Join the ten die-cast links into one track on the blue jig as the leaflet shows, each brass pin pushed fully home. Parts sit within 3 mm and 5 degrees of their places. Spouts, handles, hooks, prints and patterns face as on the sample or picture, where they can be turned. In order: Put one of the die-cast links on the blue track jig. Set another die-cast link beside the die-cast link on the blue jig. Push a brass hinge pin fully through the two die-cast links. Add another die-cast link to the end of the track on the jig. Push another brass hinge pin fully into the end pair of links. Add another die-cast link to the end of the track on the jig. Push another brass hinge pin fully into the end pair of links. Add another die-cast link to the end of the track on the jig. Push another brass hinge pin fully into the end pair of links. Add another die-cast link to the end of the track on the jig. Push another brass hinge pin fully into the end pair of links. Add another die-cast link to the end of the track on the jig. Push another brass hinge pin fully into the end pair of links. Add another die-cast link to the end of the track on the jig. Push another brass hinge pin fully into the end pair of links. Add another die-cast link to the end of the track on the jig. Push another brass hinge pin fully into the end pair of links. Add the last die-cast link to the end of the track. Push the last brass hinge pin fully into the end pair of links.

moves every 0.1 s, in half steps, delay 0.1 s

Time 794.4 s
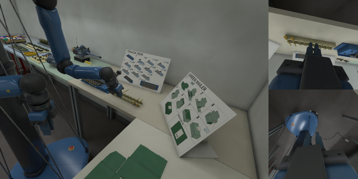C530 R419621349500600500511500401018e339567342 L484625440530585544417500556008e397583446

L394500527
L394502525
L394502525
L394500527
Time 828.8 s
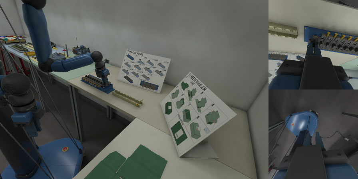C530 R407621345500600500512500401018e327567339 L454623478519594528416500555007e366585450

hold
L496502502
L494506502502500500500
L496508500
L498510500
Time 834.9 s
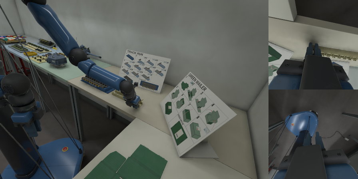C530 R407621345500600500512500401018e327567339 L514636427529585544417500555008e426561428

L486452504
L470448508
L442466515
L416488523
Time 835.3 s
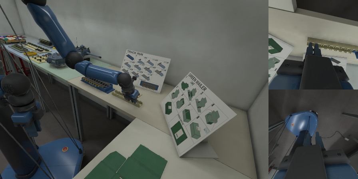C530 R407621345500600500512500401018e327567339 L510625428530585544417501556008e420567431

L402498527
L396500527
L394502527
L392502527
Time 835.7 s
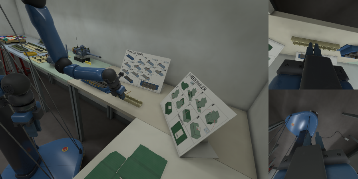C530 R407621345500600500512500401018e327567339 L488625434530585544417501556008e399579438

L394502527
L394502527
L394502529500498500500
L394502529
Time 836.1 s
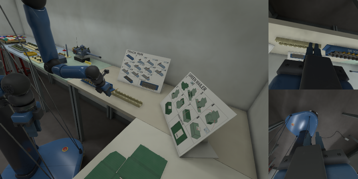C530 R407621345500600500512500401018e327567339 L464625440530585544417501556008e378585446

L396500527
L398502527
L408514533
L424524535
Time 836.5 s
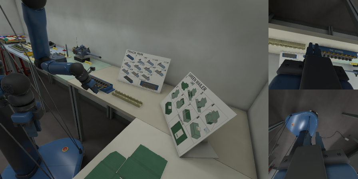C530 R407621345500600500512500401018e327567339 L441625446530585544417501555008e356584457

L454524528
L480520520
L496512510
L500504502
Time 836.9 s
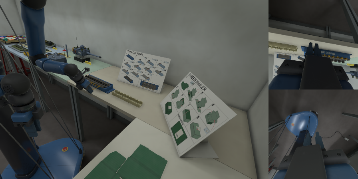C530 R407621345500600500512500401018e327567339 L432630452530585544416501555008e345581463

hold
hold
L500510500502498502500
L500518500
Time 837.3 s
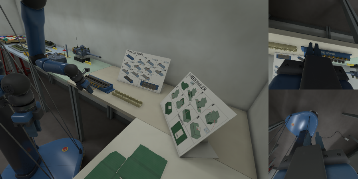C530 R407621345500600500512500401018e327567339 L433631452529585544416500555008e344581463

L502512502
L504504506
L506500510
L508500512
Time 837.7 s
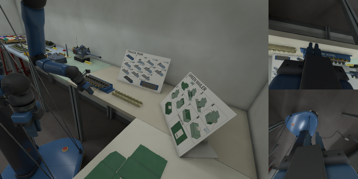C530 R407621345500600500512500401018e327567339 L433633453528585545416499554008e345581462

L512500518
L516500524
L524498534502500498500
L530500544
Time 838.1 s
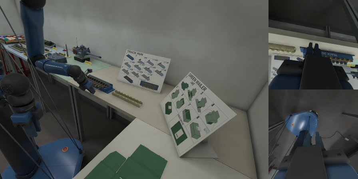C530 R407621345500600500511500401018e327567339 L435633457528585545416499554008e345581460

L532500546
L530500546
L528500542
L526500536
